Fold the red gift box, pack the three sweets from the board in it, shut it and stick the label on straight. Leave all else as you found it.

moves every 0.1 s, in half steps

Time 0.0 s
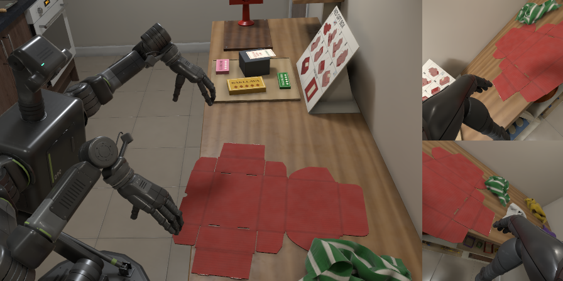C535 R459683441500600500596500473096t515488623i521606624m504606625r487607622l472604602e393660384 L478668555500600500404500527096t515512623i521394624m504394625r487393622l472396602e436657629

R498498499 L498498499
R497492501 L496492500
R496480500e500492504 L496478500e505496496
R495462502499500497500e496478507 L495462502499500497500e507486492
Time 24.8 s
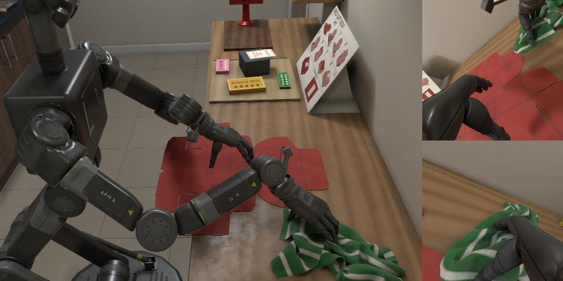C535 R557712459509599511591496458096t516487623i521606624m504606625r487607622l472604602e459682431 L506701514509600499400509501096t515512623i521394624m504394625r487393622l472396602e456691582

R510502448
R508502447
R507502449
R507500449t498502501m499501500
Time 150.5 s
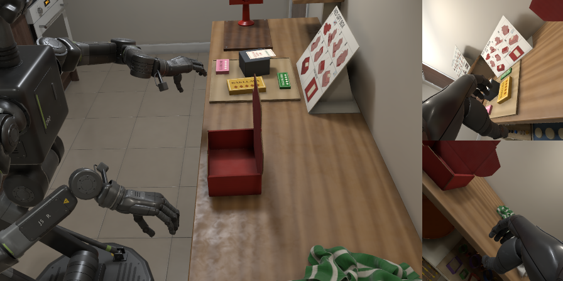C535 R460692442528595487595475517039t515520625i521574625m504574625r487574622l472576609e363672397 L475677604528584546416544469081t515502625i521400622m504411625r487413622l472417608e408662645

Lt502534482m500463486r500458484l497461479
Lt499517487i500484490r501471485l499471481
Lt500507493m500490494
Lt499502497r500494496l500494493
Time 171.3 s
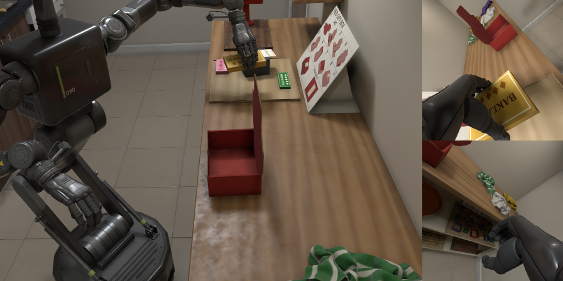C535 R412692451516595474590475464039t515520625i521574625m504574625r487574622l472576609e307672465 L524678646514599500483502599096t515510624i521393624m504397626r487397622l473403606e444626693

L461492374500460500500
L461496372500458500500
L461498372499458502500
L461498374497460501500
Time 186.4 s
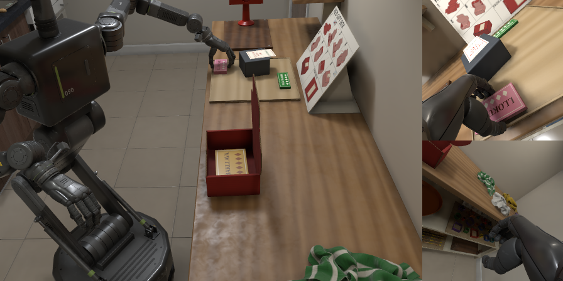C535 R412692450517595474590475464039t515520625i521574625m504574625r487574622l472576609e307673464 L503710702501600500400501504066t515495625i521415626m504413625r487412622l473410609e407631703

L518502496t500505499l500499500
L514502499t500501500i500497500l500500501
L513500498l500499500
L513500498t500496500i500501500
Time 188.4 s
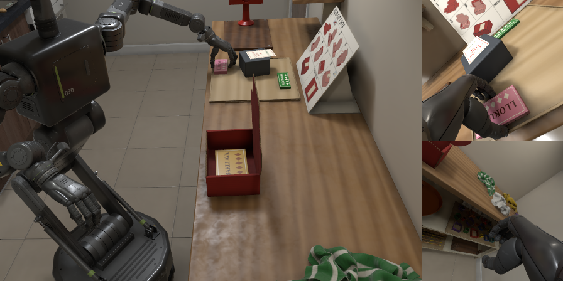C535 R412692450517595474590475464039t515520625i521574625m504574625r487574622l472576609e307673464 L505710702500600501400500503065t515501624i520426625m504418625r488416622l474418611e410632703

Ll499496498
Ll499496498
Ll499497498
Ll499497498
Ll499497498
Ll499496498
Ll499496498
Ll499496498
Ll499497498
Ll499497498
Ll499497498
Ll499496498
Ll499496498
Ll499496498
Ll499497498
Ll499497498
Ll499497498
Ll499496498
Ll499496498
Ll499496498
hold
Ll499497498
Ll499497498
Ll499497498
Ll499496498
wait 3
Ll499497498
Ll499497498
Ll499497498
Ll499496498
Ll498496498
Ll498496498
Ll499497498
Ll499497498
Ll499497498
Ll499496498
Ll499496498
Ll499496498
Ll499497498
Ll499497498
Ll499497498
Ll499496498
Ll499496498
Ll499496498
Ll499497498
L514496496l499497498
L514478496l499497498
L514448496l499496498e481500501
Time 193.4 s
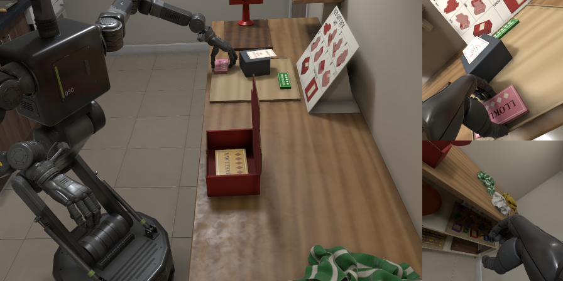C535 R412692450517595474590475464039t515520625i521574625m504574625r487574622l472576609e307673464 L505709702501600501400501504057t515493625i520424626m504418625r488416622l474418611e410631703

L511406497t501473496i500510498m500508499r500502500l499498498
L500374496t501478495i500523495m500513498r500503500l499504498
L496360477i500524495l499508498
L495378450r500504500l499507499
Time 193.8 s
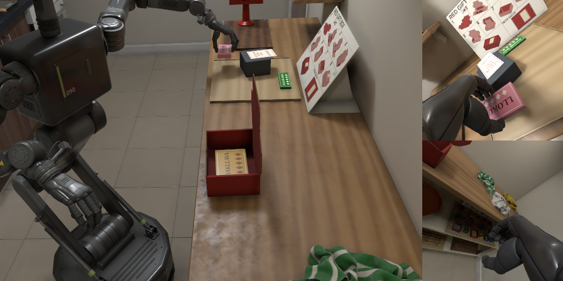C535 R412692451516595474590475464039t515520625i521574625m504574625r487574622l472576609e307672465 L507687700502600500400502504053t515489625i521422625m504421625r488418622l473422609e405627703

L500424409t502474496i500518497m500508499r500503500e497474496
L502472376499498502500m500506499r500503500e511478497
L503498356e529486497
L501504355t502474496i499517497r500503500e540490497
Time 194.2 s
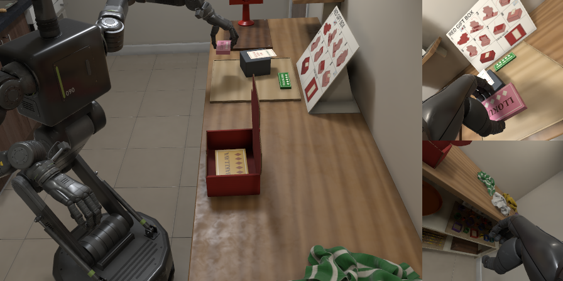C535 R412692451516595474590475464039t515520625i521574625m504574625r487574622l472576609e307672464 L506678679502600500400502503053t515490625i521423625m504421625r488420622l472425609e407623702

L500506354e554502497
L497506355e569512494
L499504356t502476496i500516497e585522490
L499506356
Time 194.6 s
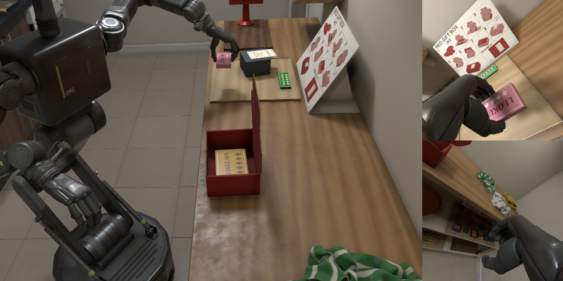C535 R412692451516595474590475464039t515520625i521574625m504574625r487574622l472576609e307672464 L506679650502600500400502503053t515490624i521423625m504422625r488421622l472425609e421624701

L500506357
L500508354500498500500t501477497i499515497
L499506356t501478497m500505499
L499506356t500479497
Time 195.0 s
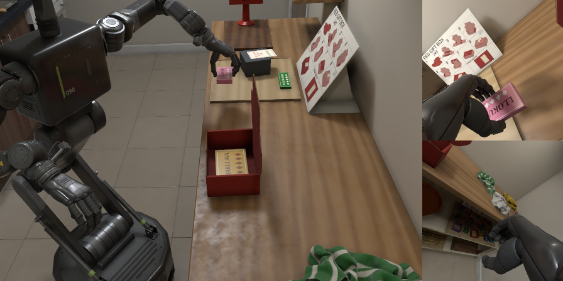C535 R412692451516595474590475464039t515520625i521574625m504574625r487574622l472576609e307672464 L506681621502600500400502502053t516490624i521423625m504422625r488421622l472425609e445633693

L499506356i500514498
L500506354t500479498
L499506356e609548370
L498506353500498500500e596538361
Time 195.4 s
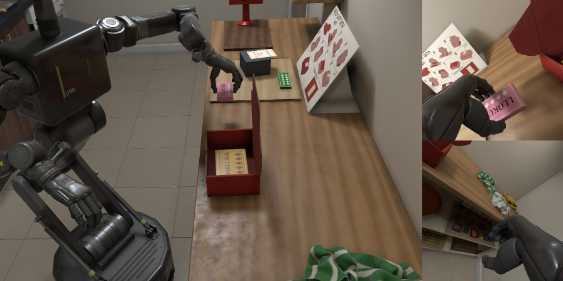C535 R412692451516595474590475464039t515520625i521574625m504574625r487574622l472576609e307672465 L505682596502600500400502502053t515490624i521423625m504422625r488421622l472425609e470644670

L499504356
L497506355
L497506359
L496506357e530512352
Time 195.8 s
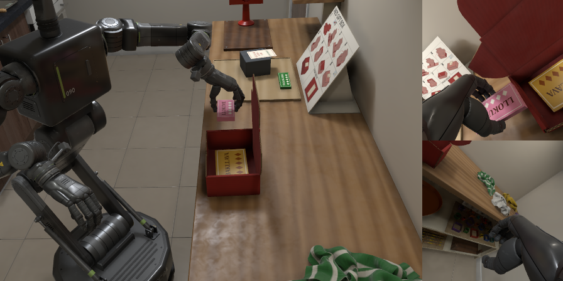C535 R412692450516595474590475464039t515520625i521574625m504574625r487574622l472576609e307672464 L505684563502600501400502501053t515490625i521423625m504422625r488421622l472425609e484650641

L498504358e518504355
L498504358498500499500e505500357
L496506361e493500362
L497504371498498499500e483496372
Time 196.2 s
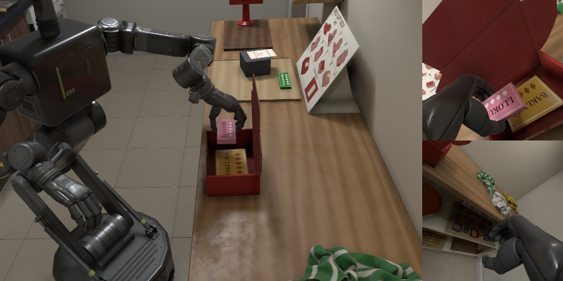C535 R412692450516595474590475464039t515520625i521574625m504574625r487574622l472576609e307672464 L505685537502600501400502501053t515490625i521423625m504422625r488421622l472425609e485651611

L497502417
L499498468
hold
hold
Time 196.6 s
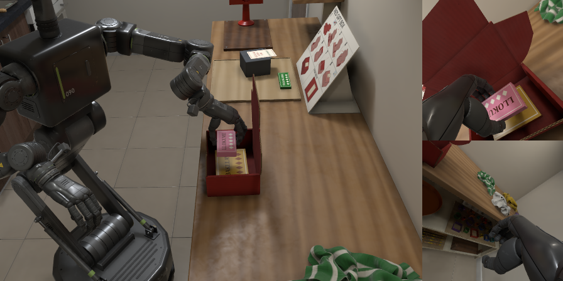C535 R412692450516595475590475464039t515520625i521574625m504574625r487574622l472576609e307672464 L504686522502600501400502500053t515490625i521423625m504422625r488421622l472425609e483650601

hold
hold
hold
L500498504
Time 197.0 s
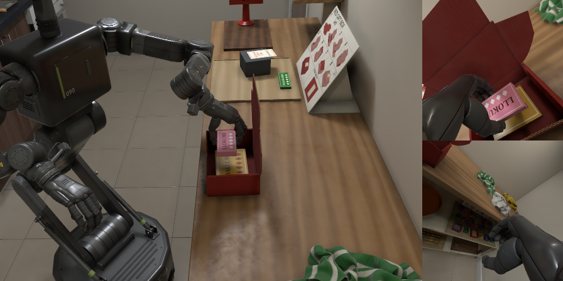C535 R412692450516595475590475464039t515520625i521574625m504574625r487574622l472576609e307672465 L504686522502600500400502500053t515490625i521423625m504422625r488421622l472425609e483650601

hold
hold
hold
hold
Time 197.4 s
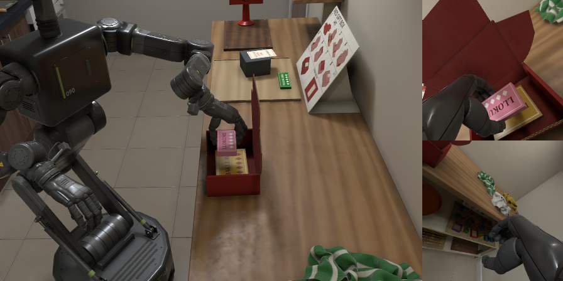C535 R412692450516595474590475464039t515520625i521574625m504574625r487574622l472576609e307672464 L504686523502600500400502500053t515490625i521423625m504422625r488421622l472425609e483650601

L505530503t500478497i499515497m501505499r501503499
L509562505
L506584506
L503578504
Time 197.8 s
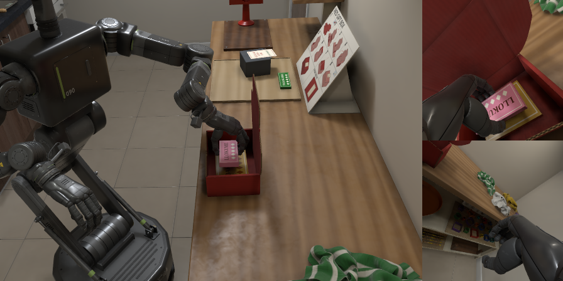C535 R412692450516595474590475464039t515520625i521574625m504574625r487574622l472576609e307672464 L506699523502600501400502500053t515490625i520423625m505422625r488421621l472425609e482656602

L499560502e494524503
L499540502
L499516502
hold
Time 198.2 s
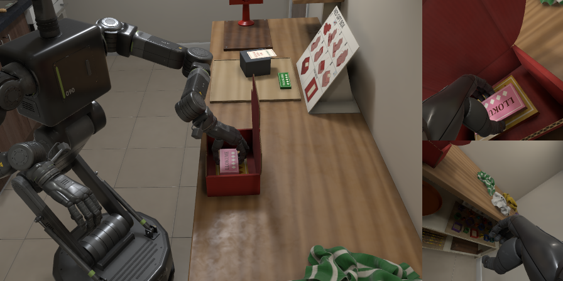C535 R412692450516595474590475464039t515520625i521574625m504574625r487574622l472576609e307672465 L506705523502600500400502500053t515491624i520423625m505422625r488422621l472425609e481660603

Lt501476497r500502500
hold
hold
L501498503500500500500
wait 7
Lt501483499i500510499m500504500r500501500
Lt500495500i500503500m500501500
Lt500501500i500499500m500499500r500499500l500499500
Lt500501500i500499500m500498500r500498500l500498500
Lt500501500i500498500m500498500r500497500l500497500
Lt500502500i500498500m500497500r500497500l500497500
Lt500505500i500491500m500493500r500493500l500492500
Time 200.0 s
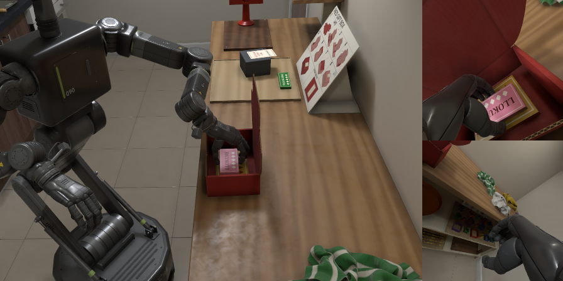C535 R412692450516595474590475464039t515520625i521574625m504574625r487574622l472576609e307672465 L506705523503600500400503500058t515493625i520421625m505420625r488419621l472423609e481660603

Lt500506500i500490500m500492500r500492500l500486499
Lt500503500i501492500m500493500
Lt500499500
Lr499498500
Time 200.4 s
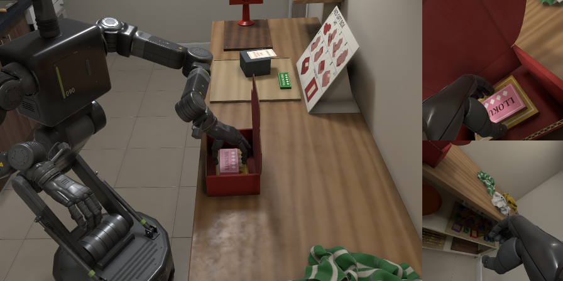C535 R412692450516595474590475464039t515520625i521574625m504574625r487574622l472576609e307672465 L506705523503600500400503500070t515496625i521411625m505411625r488410621l472408608e481660603

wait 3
L499496502
L499486502
L498464504
L500420509
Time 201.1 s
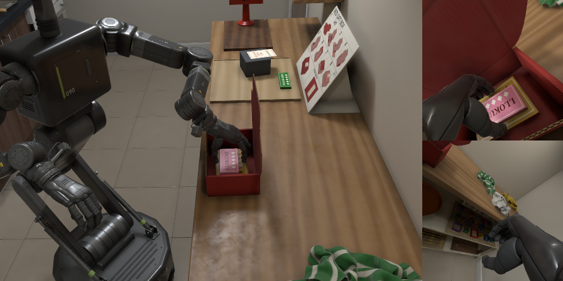C535 R412692450516595474590475464039t515520625i521574625m504574625r487574622l472576609e307672465 L506703523502600500400502500070t515496625i521411625m505411625r487410621l472408608e482658603

L498388524
L491406568e521458554
L483448611e519478599
L481482640501502503500
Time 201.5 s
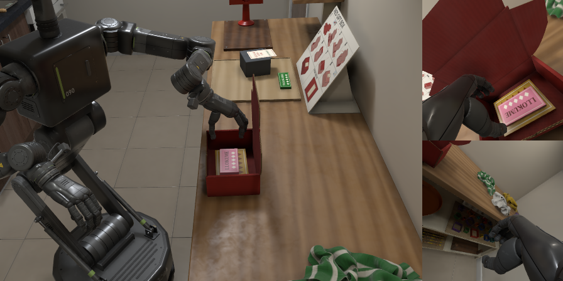C535 R412692450516595475590475464039t515520625i521574625m504574625r487574622l472576609e307672464 L504686535503600500400503500070t515496625i521411625m505411625r487410621l472408608e485651613

L482494645
L484500646
L493500647
L522502639e464480646
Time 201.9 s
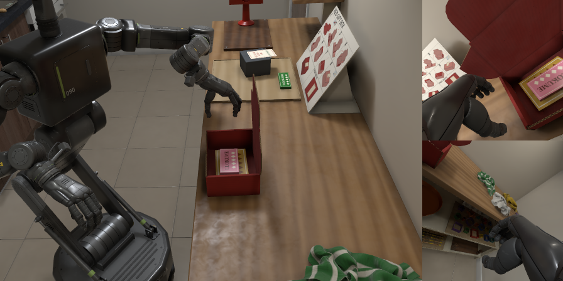C535 R412692450517595474590475464039t515520625i521574625m504574625r487574622l472576609e307672465 L501685563502600500400502501070t515496625i521411625m505411625r487410621l472408608e483652641

L553502633e452470642
L573500626
L579498618500502500500
L585500619
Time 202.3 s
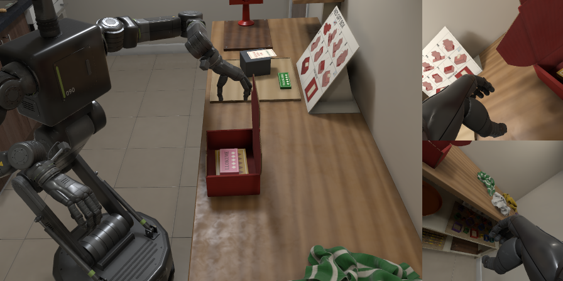C535 R412692450517595474590475464039t515520625i521574625m504574625r487574622l472576609e307672465 L514685589502600500400502501070t515496625i521411625m505411625r487410621l472408608e473646667

L585500619
L584500618
L582498617
L582498617
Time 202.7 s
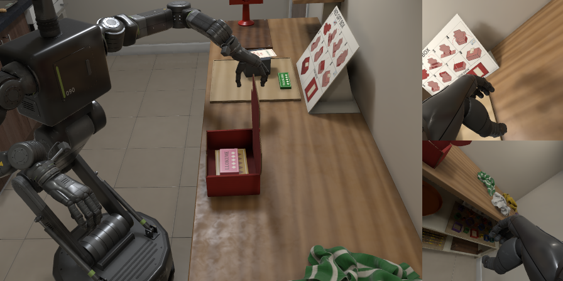C535 R412692450517595474590475464039t515520625i521574625m504574625r487574622l472576609e307672465 L531685613502600500400502502070t515496625i521411625m505411625r487410621l472408608e462641680

L584500618501502498500
L585500617
L583498616
L583498616
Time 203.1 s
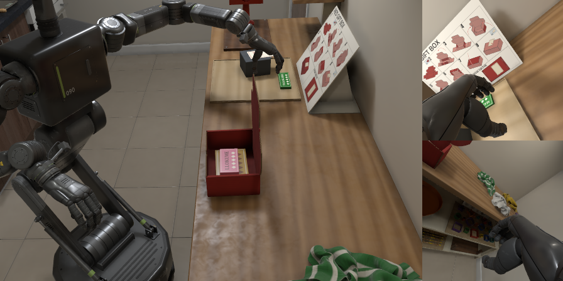C535 R412692451516595474590475464039t515520625i521574625m504574625r487574622l472576609e307672465 L548685637502600500400502503070t515496625i521411625m505411625r487410621l472408608e458639684

L583500616500500500500
L585500617
L575498605e534508466
L546498562
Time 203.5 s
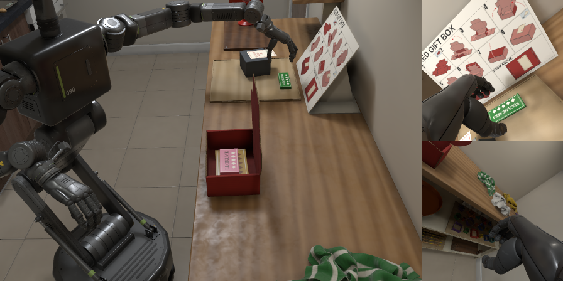C535 R412692451516595474590475464039t515520625i521574625m504574625r487574622l472576609e307672465 L564685661501600499400501503070t515496625i521411625m505411625r487410621l472408608e463641679

L518496521
hold
hold
hold
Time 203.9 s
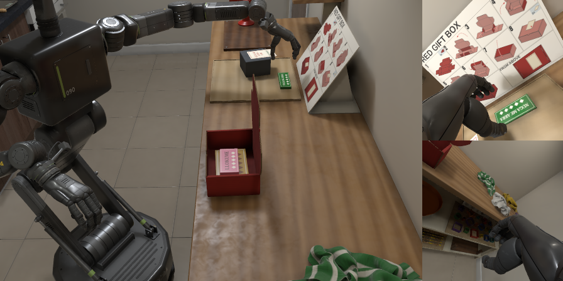C535 R412692451516595474590475464039t515520625i521574625m504574625r487574622l472576609e307672465 L566685664502600500400502503070t515496625i521411625m505411625r487410621l472408608e464641678

hold
L500500496
hold
L499498493
hold
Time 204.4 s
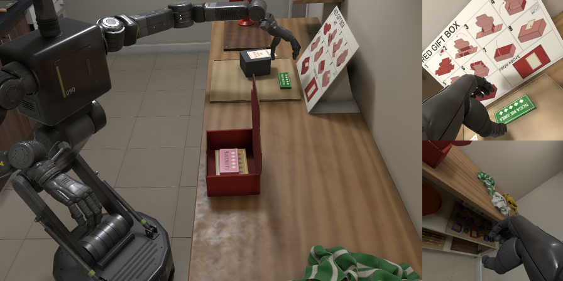C535 R412692451516595474590475464039t515520625i521574625m504574625r487574622l472576609e307672465 L566685664502600500400502503070t515496625i521411625m505411625r487410621l472408608e464641678

hold
hold
L504536497t500498500i500503500m499503501r500504500l500505501
L507574495t500496500i500505500m499505501r500505500
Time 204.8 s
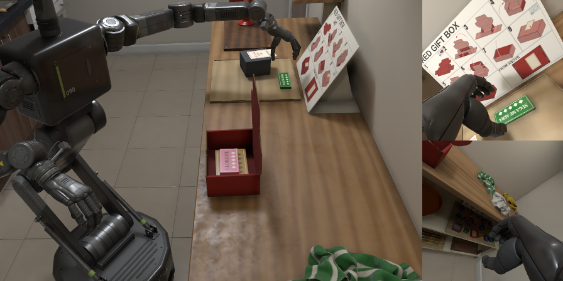C535 R412692451516595474590475464039t515520625i521574625m504574625r487574622l472576609e307672465 L566687663502600500400502503070t515496625i521411625m504411625r487410621l472409608e465642678

L505598496r500505500
L502592496t500496500i500503500m500503500
L498568499
L498540499t500489500i500506500m500504499
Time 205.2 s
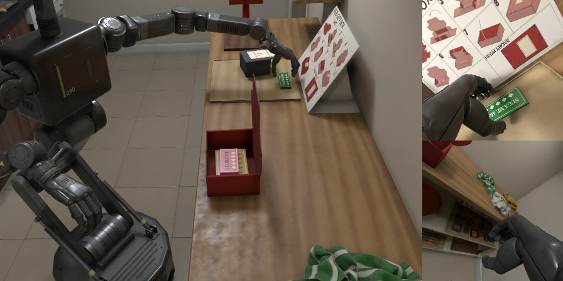C535 R413692451516595474590475464039t515520625i521574625m504574625r487574622l472576609e307672465 L567706663501600500400501503060t515491625i521416625m504416626r487415621l472413609e466647676

L499524497t500499500i500501500m500501500
L499524497i500499500m500499500
L501514498m500498500
L500504500
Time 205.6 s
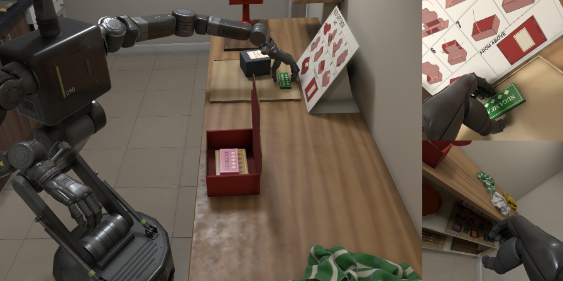C535 R412692451516595474590475464039t515520625i521574625m504574625r487574622l472576609e307672465 L567710663502600500400502503058t515489625i521417626m504416625r487415621l472413609e466648675

hold
hold
Lt500495500i500505500m500506500r500506500l500506500
Lt500490500i500511500m500511500r500511500l500512500
Lt500489500i500512500m500512500r500512500l500511500
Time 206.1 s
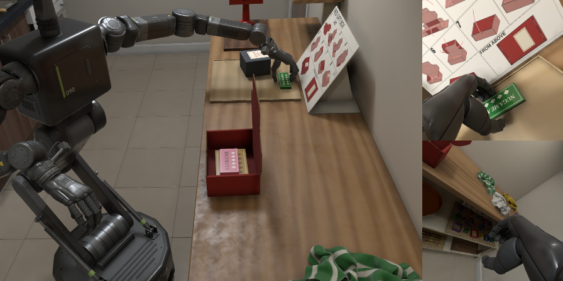C535 R412692451516595474590475464039t515520625i521574625m504574625r487574622l472576609e307672465 L567710663502600500400502503047t515486625i521423626m504423625r487423621l473422609e466648675

Lt500493500i500502500m500500499r500505500l500504500
Lt501484497i500505499m500502499r500504500l500503500
Lt502474494i500510498m500504499
Lt502474493i500512497m500506499r501504499
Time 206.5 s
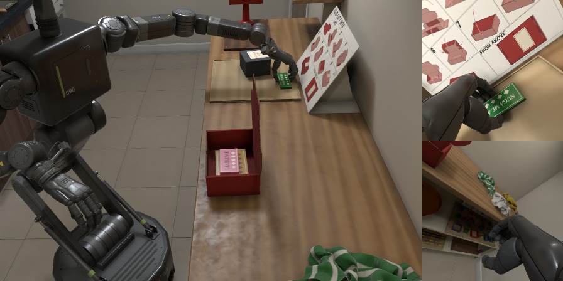C535 R412692451516595474590475464039t515520625i521574625m504574625r487574622l472576609e307672465 L567710663502600500400502503040t516480624i521425625m504425625r487426622l473426609e466648675

Lt501475494i499515497m500508499r501505499l500502500
Ll500502500
Lr500504499l500502500
Lt500475493i500515497
L498498499
hold
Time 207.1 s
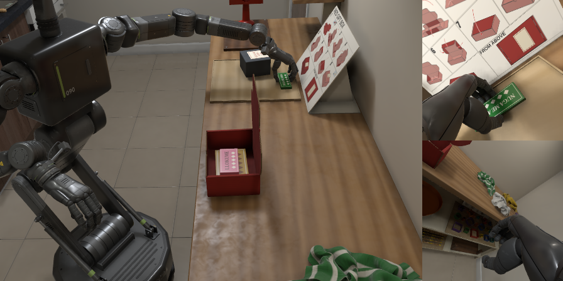C535 R412692451516595474590475464039t515520625i521574625m504574625r487574622l472576609e307672465 L567710663502600500400502503039t516480624i521425625m503426625r487426621l473428609e466648675

hold
L500486500
L500464500
L501426498t500477494i500514497
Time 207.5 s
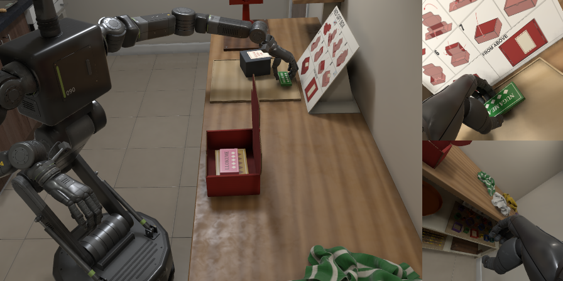C535 R413692451516595474590475464039t515520625i521574625m504574625r487574622l472576609e307672465 L567706663502600500400502503039t516480624i521425625m503425626r487428621l473428609e466647675

L499386497
L493366487m501508497r500502500
L482364474t500478495i499513498
L463396446t500479495
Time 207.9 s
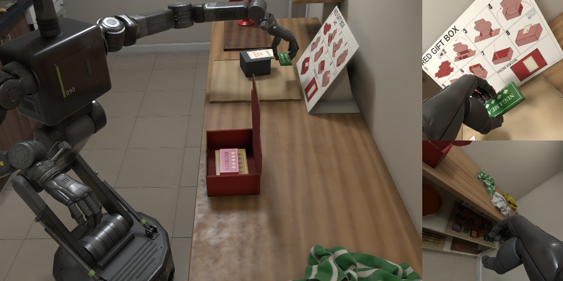C535 R412692451516595474590475464039t515520625i521574625m504574625r487574622l472576609e307672465 L566684661502600500400502503040t515480624i521425625m504425625r487428621l473428609e464642678

L441440416
L424480393
L416496382
L415500381
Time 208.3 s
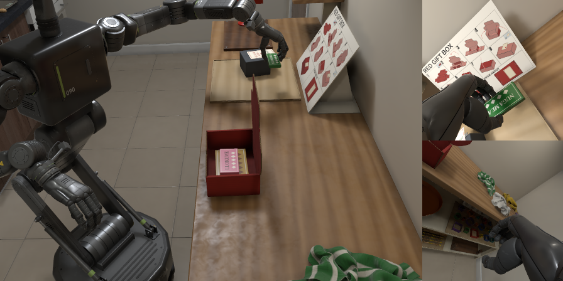C535 R412692451516595474590475464039t515520625i521574625m504574625r487574622l472576609e307672465 L552676642503600500400503503040t515480624i521425626m504425625r487428621l473428609e460639683

L415502381
L416502382e511500492
L418502383499498502500e523502478
L419498381t500480496
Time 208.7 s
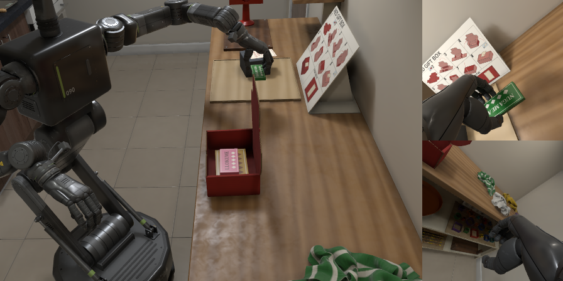C535 R412692451516595474590475464039t515520625i521574625m504574625r487574622l472576609e307672465 L535676619503600500400503502040t515480624i521425626m504425625r487428621l473429609e461639681

L416500382
L416500382i500512498
L417500384m500507498
L419500385e557516417
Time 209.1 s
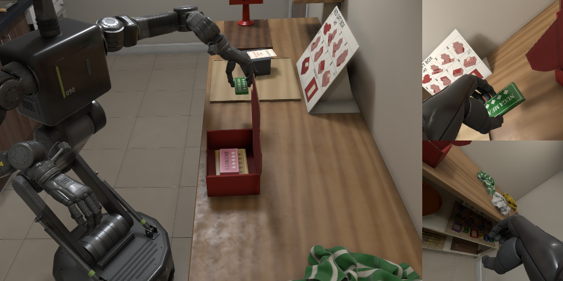C535 R412692450516595474590475464039t515520625i521574625m504574625r487574622l472576609e307672465 L517677592503600500400503502040t515480625i521426626m504425625r487428621l473429609e470643671

L419500385e558514402
L425500382e557516387
L433504377502498501500t501481496i500511498r500501500e554518375
L453510372e544516360
